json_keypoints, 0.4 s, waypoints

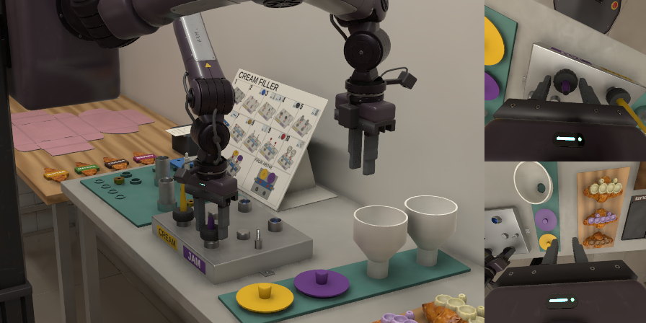R 475 -361 1145, 0 0 -100, 1 -100 0, 28. L 334 -51 934, 0 0 -100, -29 96 0, 56. Base. Camera -366 -1400 1613, 47 82 -33, 87 -50 -1
{"right": {"points": [474.3, -361.5, 1264.8, 474.5, -337.4, 1144.9, 475.0, -385.1, 1144.8]}, "left": {"points": [334.0, -51.8, 1053.9, 322.8, -15.2, 934.0, 345.0, -87.6, 933.8]}, "base": [0.0, 0.0, 0.000]}

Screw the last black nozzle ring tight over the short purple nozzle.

{"right": {"points": [474.1, -361.3, 1264.8, 474.3, -337.4, 1144.9, 474.8, -385.1, 1144.8]}, "left": {"points": [334.2, -51.8, 1054.6, 300.5, -33.1, 934.8, 366.7, -70.1, 934.4]}}
